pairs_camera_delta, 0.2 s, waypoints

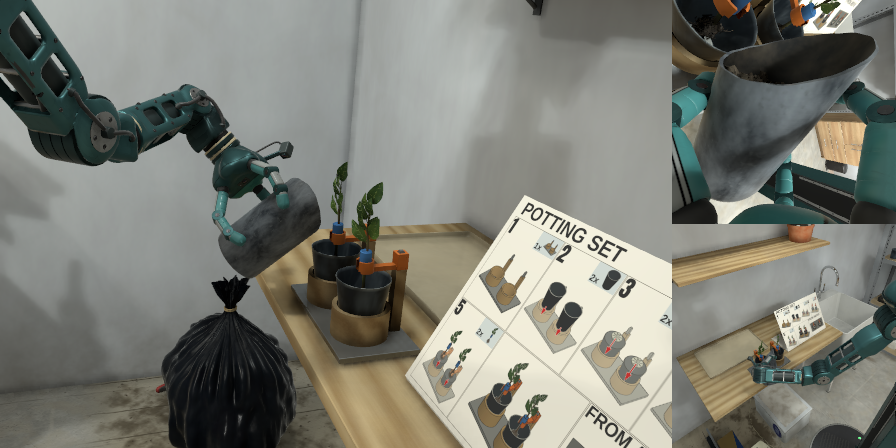R -108 -1 1019, 48 75 -45, -44 -24 -86, 103, tips 0 -74 150, 46 27 153, -44 26 153. Base. Camera 1367, 7 -94 -32

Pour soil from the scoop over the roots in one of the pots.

position x=-1 y=-2 z=-1 rotation rx=+0.2 ry=+0.0 rz=+0.1 grip=-15 thumb thumb_x=+0 thumb_y=+28 thumb_z=+1 index index_x=-14 index_y=-8 index_z=-2 middle middle_x=+12 middle_y=-7 middle_z=-2 | base forward=+0 left=+0 turn_left=+0.0
